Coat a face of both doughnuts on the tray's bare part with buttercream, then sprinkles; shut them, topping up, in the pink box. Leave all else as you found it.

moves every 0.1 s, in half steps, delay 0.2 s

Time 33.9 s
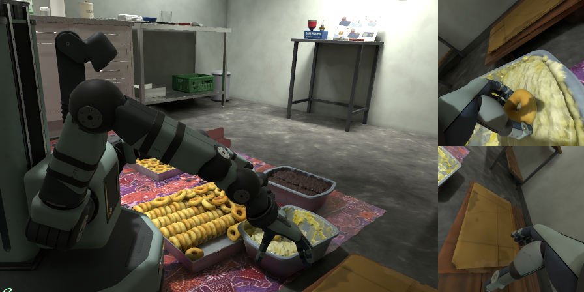C519 R535613405500600500599500512081t513490603i518589604m503590605r489590602e448532392 L555676529486598489409491540061t512498605i517424606m503424605r489429603e482592537

L513508482495540496500t501496500i500504500m500502500r500501500e490598509
L523508491498532495500e488608493
L522508509499518497500t501495501i500504500r500502500e494586472
L510508514498504499500m500501500e495540485
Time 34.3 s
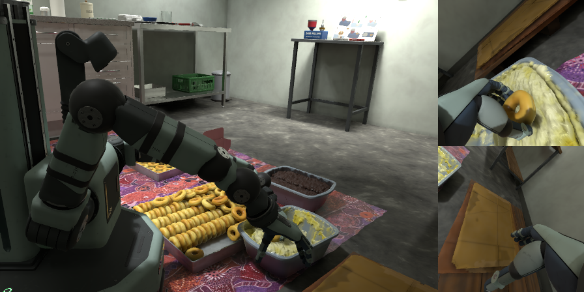C519 R535613405500600500599500512081t513490603i518589604m503590605r489590602e448532392 L555677526485598489420494560061t512498604i518426605m503424605r489430603e481605539

L497506514499490502500t500496500i500503500e499484515
L493506508501478503500t500497500i500502500e505434527
L489502500500472504500t500496500i500503500
L489502502501476503500t500497500i500502500r500499500
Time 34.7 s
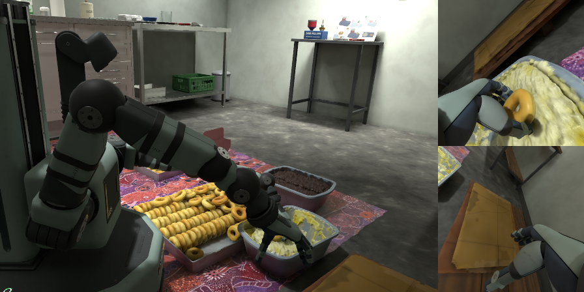C519 R535613405500600500599500512081t513490603i518589604m503590605r489590602e448532392 L558678527485598490426496567058t513497605i518427605m503426605r489431603e480614538

L493502502502488501500t500502500i500497500m500497500r500494500
Lt500506500i500492500m500492500r500487500
Lt500508500i500492500m500492500r500487499
L501504498499500502500t500506500i500493500m500494500r500491499
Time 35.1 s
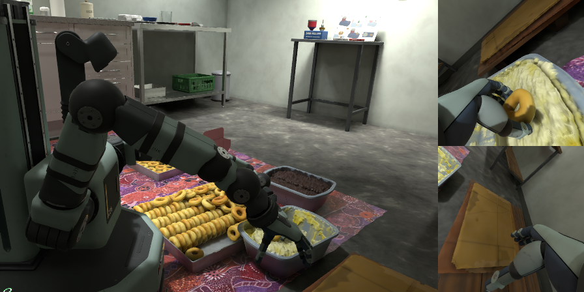C519 R535613405500600500599500512081t513490603i518589604m503590605r489590602e448532392 L556677527486598489416494554060t512497604i518425605m503425605r489430603e481600540

L503502499i500497500
hold
Li500501500
Lt500499500
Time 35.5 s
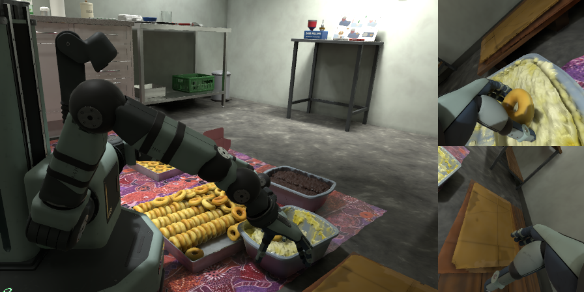C519 R535613405500600500599500512081t513490603i518589604m503590605r489590602e448532392 L556678527485598489416493554076t512505604i518416605m503417605r489417602e481600540

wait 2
L499508502
L499514502t500498500i500502500m500502500r500503500
L499512502t500495500i500505500m500505500r500506500
Lt500494500i500506500
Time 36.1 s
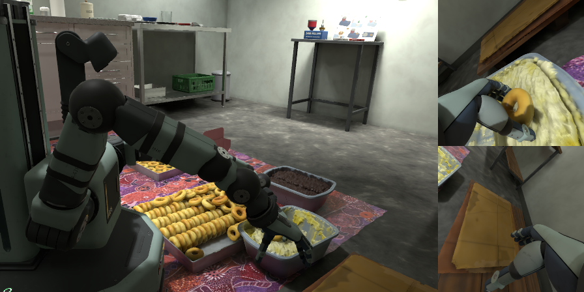C519 R535613405500600500599500512081t513490603i518589604m503590605r489590602e448532392 L556679527485598489416493554076t512505604i518416605m503416605r489417602e481601540

Lt500494500i500506500m500505500r500504500
Lt500496501i500503501m500501500r500504500
Lt500493501i500505501m500502500r500505500
L500504500
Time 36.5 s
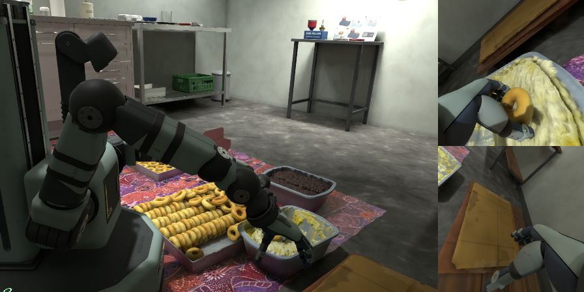C519 R535613405500600500599500512081t513490603i518589604m503590605r489590602e448532392 L556679527485598488416494554068t513502604i518420605m503422605r489423602e481602540

L500488500
L498466499
L498430499501498498500t500496500
L492406499501496498500
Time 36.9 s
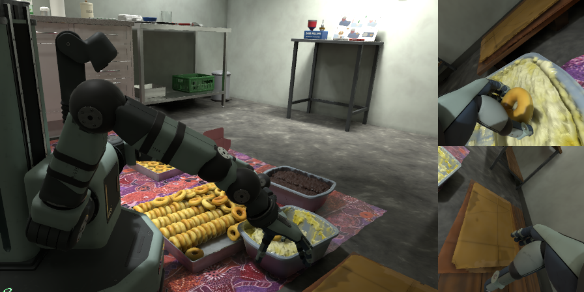C519 R535613405500600500599500512081t513490603i518589604m503590605r489590602e448532392 L556677527485598488416493554063t513498605i518422606m503423605r489427602e481601540

L473400498503490497500
L451406501505480498500t500497500i500503500m500501500r500501500
L439408503506474496500e451354464
L432412504508474495500t500497500
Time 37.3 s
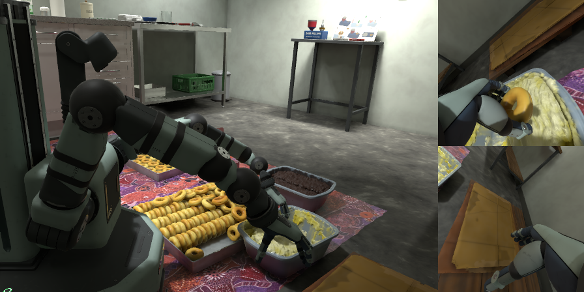C519 R535613405500600500599500512081t513490603i518589604m503590605r489590602e448532392 L553661527487599489414494550062t513497605i518422606m503423605r489427602e479579539

L430412504508474495500t500496500i500503500m500502500r500501500
L428412503508474497500
L428412503508474497500r500502500e416408445
L430412504508474497500e412418439
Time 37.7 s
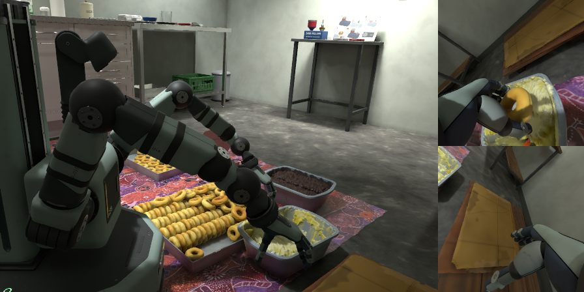C519 R535613405500600500599500512081t513490603i518589604m503590605r489590602e448532392 L539641528494600493405496532060t512496605i518424605m503423605r489428602e467550532

L433412502508472497500t500498500
L437418504506474496500
L459450502505484498500t500499500
hold
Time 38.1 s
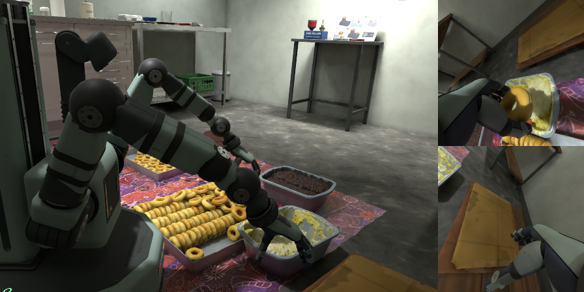C519 R535613405500600500599500512081t513490603i518589604m503590605r489590602e448532392 L522619529499600499400500509059t512496604i518424605m503424605r489429602e448532520

hold
hold
Lt500499500
hold
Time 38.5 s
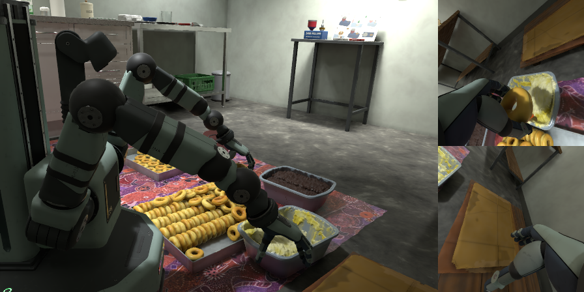C519 R535613405500600500599500512081t513490603i518589604m503590605r489590602e448532392 L519615530500600500400500504060t512497604i518424605m503424605r489429602e440528516

B500500503
B500500510
B499500521
B498501533
B497501544
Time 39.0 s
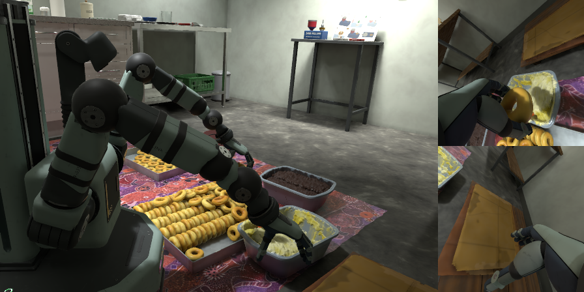C519 R536613407500600500599500514081t513490603i518589604m503590605r489590602e449532393 L517615532500600500400500502060t512497604i518424605m503424605r489429602e439529516

B497501553
B497501561
B497501568
B496502575
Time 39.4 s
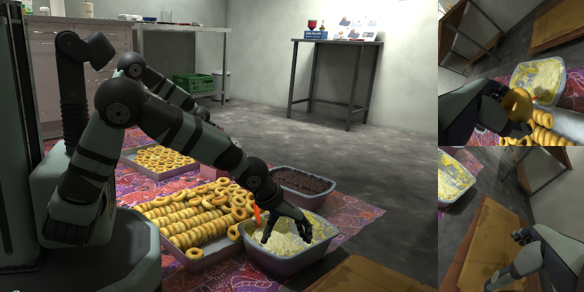C519 R540613424500600500597500526081t513490603i518589604m503590605r489590602e455532400 L507615546500600500400500491060t512497604i518424605m503424605r489429602e431529521

B496502579
B496502580
B496501579
B495501578
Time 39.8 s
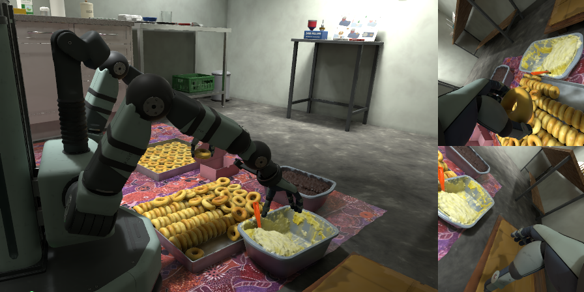C519 R542613456500600500589500546081t513490603i518589604m503590605r489590602e466532414 L485615568500600500405500470060t512497604i518424605m503424605r489429602e416529527

B495502575
B496502571
B497501564
B497501556
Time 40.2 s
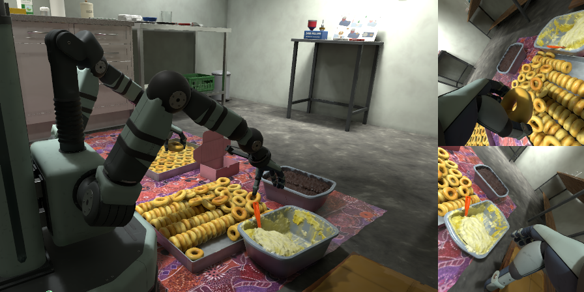C519 R537613490500600500576500565081t513490603i518589604m503590605r489590602e473532432 L455615586500600500414500449060t512497604i518424605m503424605r489429602e398529530

B497501547
B498501537
B499501526
B499500515
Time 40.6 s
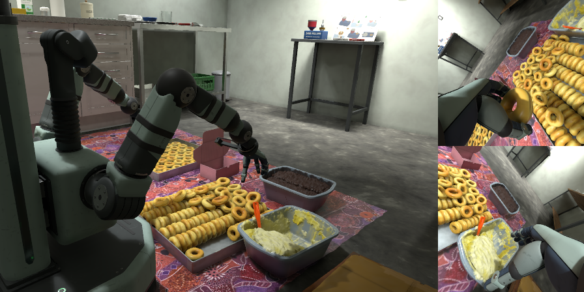C519 R529613514500600500564500577081t513490603i518589604m503590605r489590602e475532446 L432615594500600500424500435060t512497604i518424605m503424605r489429602e385529530

hold
hold
hold
hold
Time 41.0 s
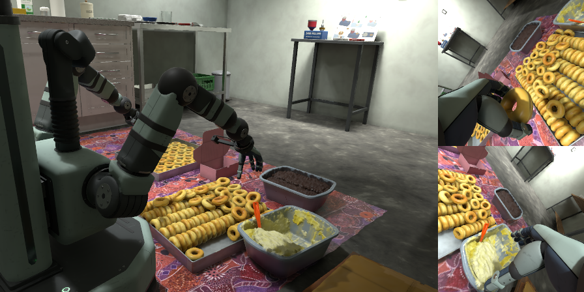C519 R525613521500600500560500580081t513490603i518589604m503590605r489590602e475532450 L424615596500600500428500431060t512497604i518424605m503424605r489429602e381529529

R473530498506486500500
R445558494512470502500
R431572489514464503500
R433570492515466501500
R432574498513470501500
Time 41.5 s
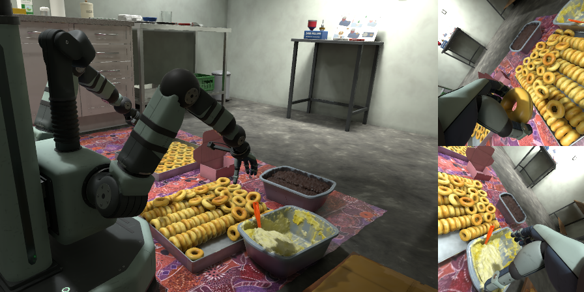C519 R520619520499600505551497586081t513490603i518589604m503590605r489590602e478533447 L424615596500600500428500431060t512497604i518424605m503424605r489429602e381529529

R434578505510474502500
R436582512506480502500
R440586518502488501500
R441588525498496499500
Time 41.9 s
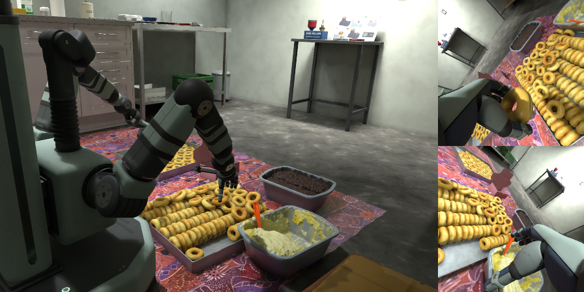C519 R507632519497599513533489594081t513490603i518589604m503590605r489590602e486538445 L424615596500600500428500431060t512497604i518424605m503424605r489429602e381529529

R441588531496504499500
R442588534490514498500
R443588536486524497500
R444586541484530496500
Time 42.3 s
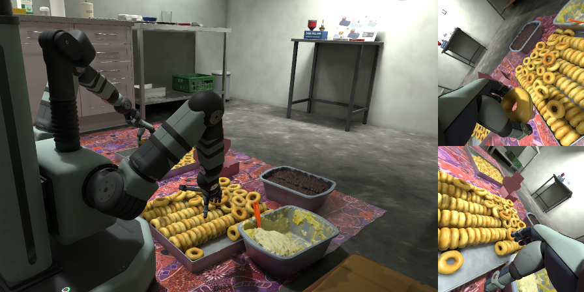C519 R492652524496599513527489596081t513490603i518589604m503590605r489590602e491547461 L424615596500600500428500431060t512497604i518424605m503424605r489429602e381529529

R447578538484530496500
R467548526490520498500
R488518510
hold
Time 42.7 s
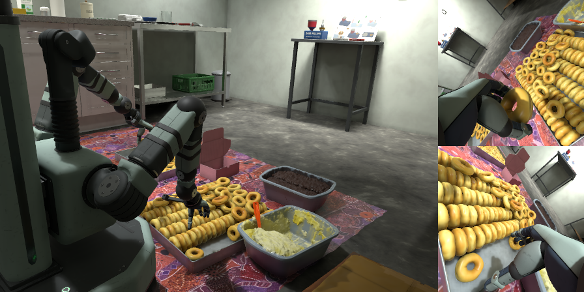C519 R481670532500600502545499589081t513490603i518589604m503590605r489590602e478556488 L424615596500600500428500431060t512497604i518424605m503424605r489429602e381529529

hold
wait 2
R502504501
hold
R502504501
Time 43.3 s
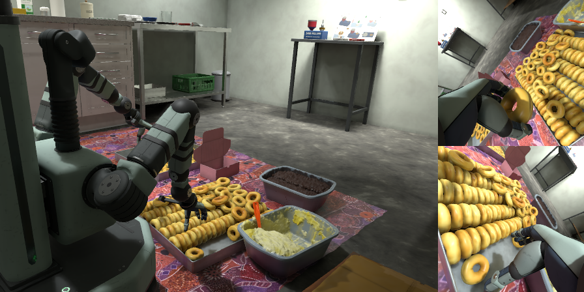C519 R479672533500600500548500588081t513490603i518589604m503590605r489590602e475558491 L424615596500600500428500431060t512497604i518424605m503424605r489429602e381529529

hold
hold
R505542493
R509584488
R508604486
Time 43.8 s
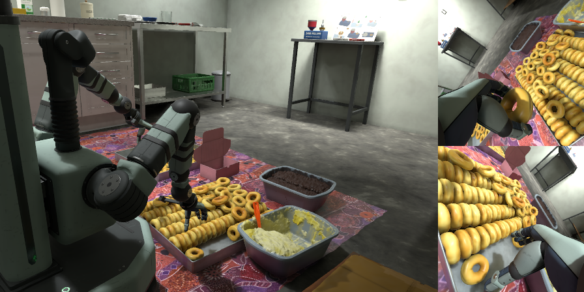C519 R479673533500600500548500588081t513490603i518589604m503590605r489590602e475558491 L424615596500600500428500431060t512497604i518424605m503424605r489429602e381529529

R509592488
R505558491
R501522496
R500504500
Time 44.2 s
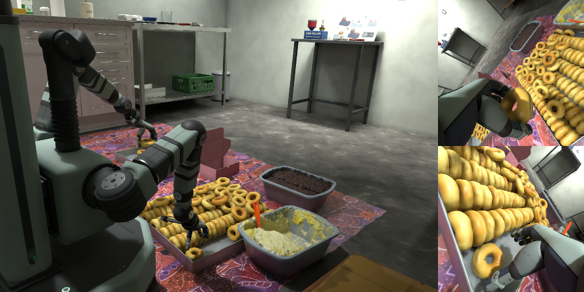C519 R481692530500600500548500588081t513490603i518589604m503590605r489590602e480574497 L424615596500600500428500431060t512497604i518424605m503424605r489429602e381529529

hold
R500506500
R499524502
R499544502
R499546502
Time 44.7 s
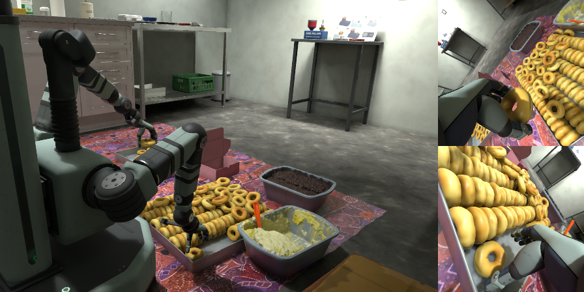C519 R481693530500600500548500588081t513490603i518589604m503590605r489590602e480577498 L424615596500600500428500431060t512497604i518424605m503424605r489429602e381529529

R500540500
R500536500
R500532500
R500520500
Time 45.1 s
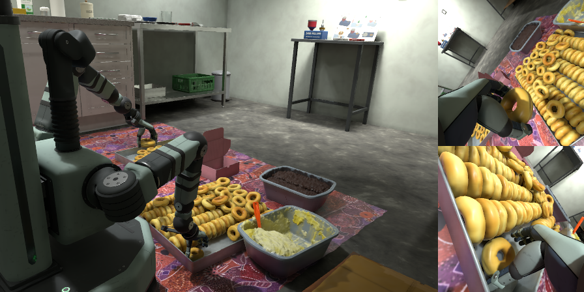C519 R481701530500600500548500588081t513490603i518589604m503590605r489590602e481585500 L424615596500600500428500431060t512497604i518424605m503424605r489429602e381529529

hold
hold
Rt500502501i500498501m500498500r500498500
Rt500505501i500495501m500495500r500495500
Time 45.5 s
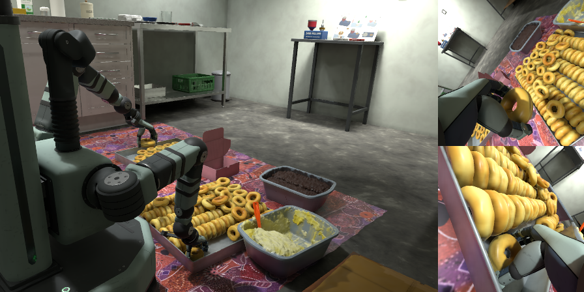C519 R481705530500600500548500588081t513490603i518589604m503590605r489590602e481589500 L424615596500600500428500431060t512497604i518424605m503424605r489429602e381529529

Rt500508501i500492501m500492500r500492500
Rt500507500i500491500m500490500r500490500
Rt500505500i500495500m500495500r500495500
Rt500505500i500496500m500495500r500495500
Rt500505501m500499500r500495500
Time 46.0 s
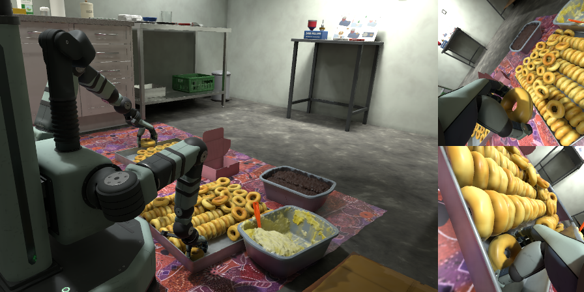C519 R481705530500600500548500588069t513498604i518579605m503580605r490580602e481589500 L424615596500600500428500431060t512497604i518424605m503424605r489429602e381529529

Rt500506501i500497500m500498500r500494500
R503502499i500497500
R508500497
R511492493t500504500
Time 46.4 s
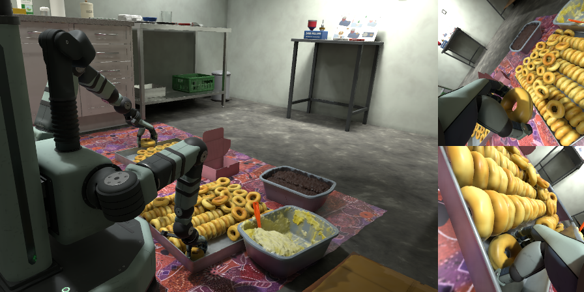C519 R481705530500600500548500588064t513501605i518578605m503578605r490574602e481589500 L424615596500600500428500431060t512497604i518424605m503424605r489429602e381529529

R508476495r500499500
R505458498
R502438501t500504500i500497500m500498500r500498500
R500422500
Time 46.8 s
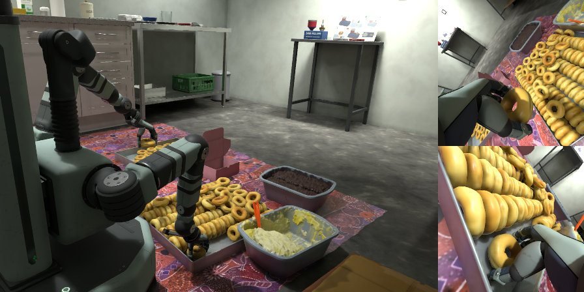C519 R483701529500600500548500588062t513503605i518577605m503578605r490574602e482586499 L424615596500600500428500431060t512497604i518424605m503424605r489429602e381529529

R500410500r500498500
R500404500i500497500m500498500r500498500
R500400500r500498500
R500408500t500502500i500498500r500498500
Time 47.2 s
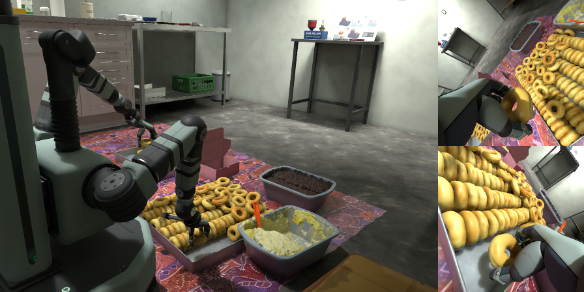C519 R483686529500600500548500588060t513503605i518576605m503577605r490573602e480570495 L424615596500600500428500431060t512497604i518424605m503424605r489429602e381529529

R499444502r500498500
R499482502
Rt500502500
hold
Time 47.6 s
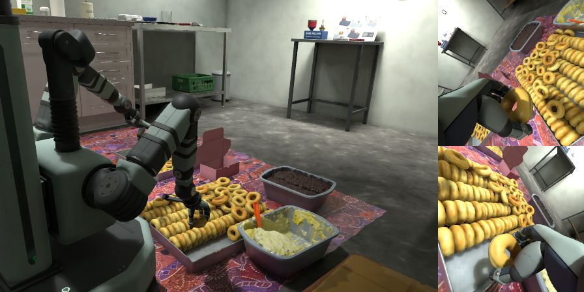C519 R483668529500600500548500588060t513503605i518575605m503576605r490571602e476554487 L424615596500600500428500431060t512497604i518424605m503424605r489429602e381529529

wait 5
R548504499497498503500t500502500
R594504499496496505500
R618502500495496507500
R616500499495496507500
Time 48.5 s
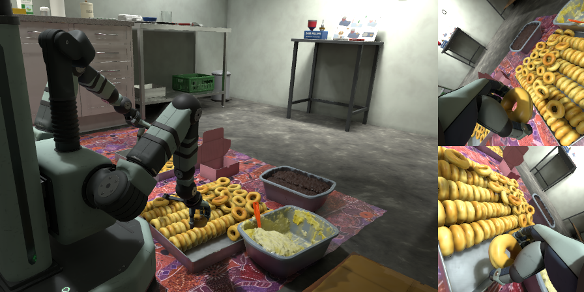C519 R486668529499600499547501588060t513503604i518575605m503576605r490571602e478554486 L424615596500600500428500431060t512497604i518424605m503424605r489429602e381529529

R616500499495496507500
R616502499495496507500r500498500
R616502499495496507500
R614502498495498507500
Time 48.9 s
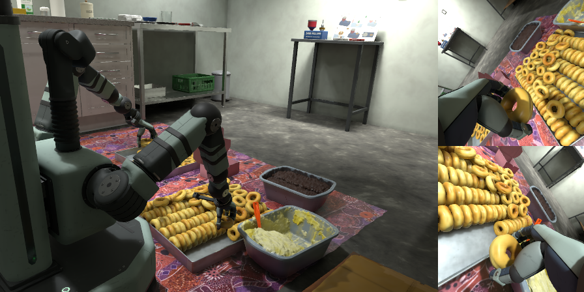C519 R510668529494600496544506589060t513502604i518575605m503576605r490571602e492558476 L424615596500600500428500431060t512497604i518424605m503424605r489429602e381529529

R613502500495498507500r500499500
R613502500495496507500
R609504501495496507500
R598512501496498505500
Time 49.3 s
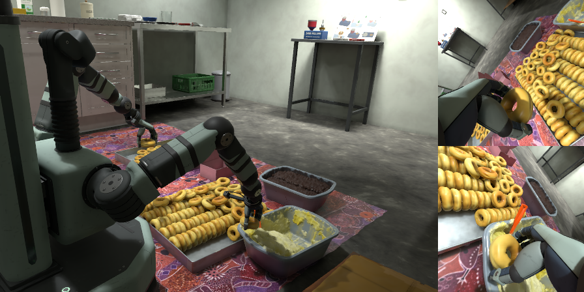C519 R535668529489599492542512590060t513502604i518575605m503575605r489570602e500567473 L424615596500600500428500431060t512497604i518424605m503424605r489429602e381529529

R563536496
R528556494499500502500
R506556496500500500500
R497542497
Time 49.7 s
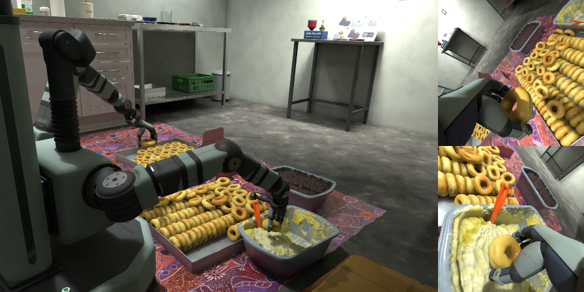C519 R554671529485598489539516591060t513502604i518575605m503575605r489570602e507584472 L424615596500600500428500431060t512497604i518424605m503424605r489429602e381529529

R496522499t499500500i500501500m500502500r500503500
R500510500t499496500i500505500m500505500r500509500
Rt500493500i500508500m500508500r500512500
Ri500507500r500511500
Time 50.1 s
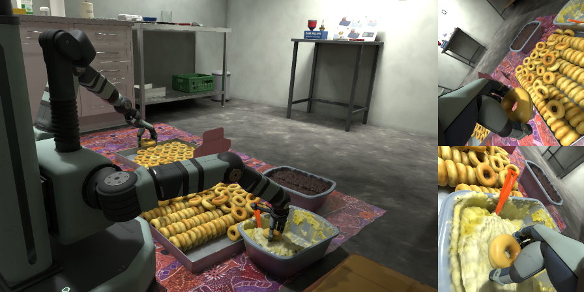C519 R554679528485598489539516591061t513502604i518575605m503576605r489571602e507591472 L424615596500600500428500431060t512497604i518424605m503424605r489429602e381529529

Rt499493500i500504500
Rt499493499
Rt499493499
Rt499493498
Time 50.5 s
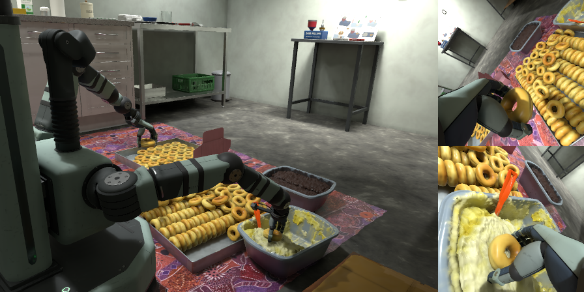C519 R554679528486598489539516591072t513499605i518584605m503583605r489584603e507591472 L424615596500600500428500431060t512497604i518424605m503424605r489429602e381529529

Rt499493498
Rt499493498
Rt499493498
Rt499493498
R499504497
R501494503
R504484506
R504486506t500498500
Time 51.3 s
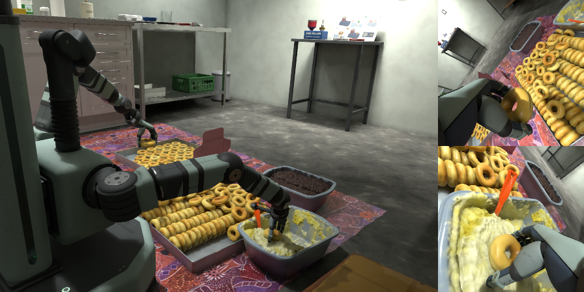C519 R554679528486598489539516591077t512494604i518584605m503584605r489584603e507591472 L424615596500600500428500431060t512497604i518424605m503424605r489429602e381529529

R503494503t501503501
Rt501505501
Rt501508501i500495500m500497500r500498500
Rt500507500i500494500m500495500r500496500
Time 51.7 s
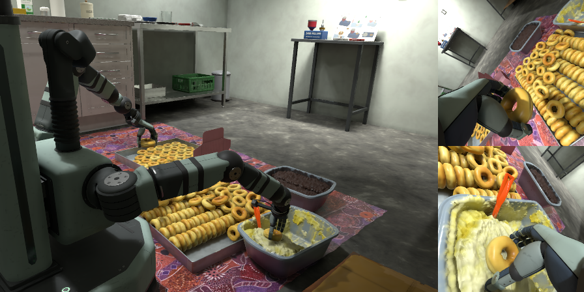C519 R555677529485598489539516591080t512491604i518584605m503584605r489584603e507590472 L424615596500600500428500431060t512497604i518424605m503424605r489429602e381529529

Rt500506500i500494500m500495500
Rt500506500i500495500m500495500r500496500
Rt500504500i500497500m500499500r500495500
Rt500506501i500496501m500498500r500492500
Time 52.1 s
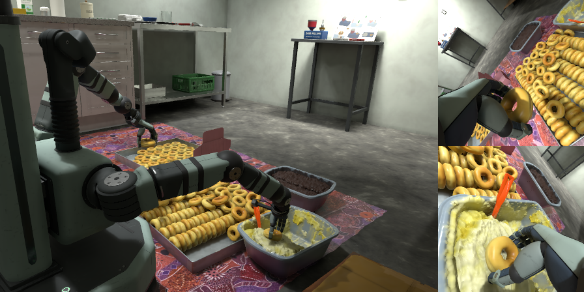C519 R555676529486598489539516591066t513499604i518578605m503579605r489581602e507589473 L424615596500600500428500431060t512497604i518424605m503424605r489429602e381529529

R501506503499494502500t500506501i500496501r500492500
R500510504501482503500m500498500
R503512503503474503500
R508510501505472504500i500497500
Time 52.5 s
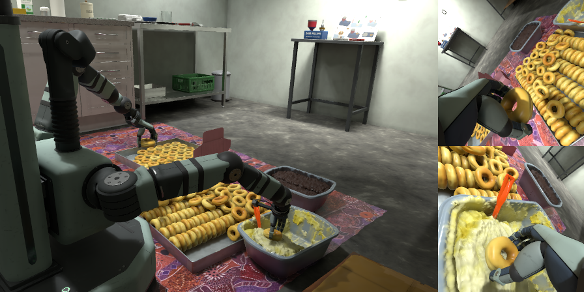C519 R555677529485598488536516592061t512503605i518576606m503577605r489572602e507590473 L424615596500600500428500431060t512497604i518424605m503424605r489429602e381529529

R507508494503478503500
R502506484
R493504485500504500500t500504500
R487504489498516499500
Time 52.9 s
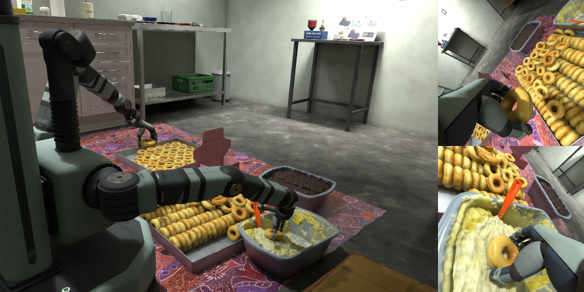C519 R556678529485598488519514597060t513503605i518575606m504577605r489571602e509600471 L424615596500600500428500431060t512497604i518424605m503424605r489429602e381529529

R484504496494526498500
R486506508493534495500
R494508517493538495500
R502510522495538496500
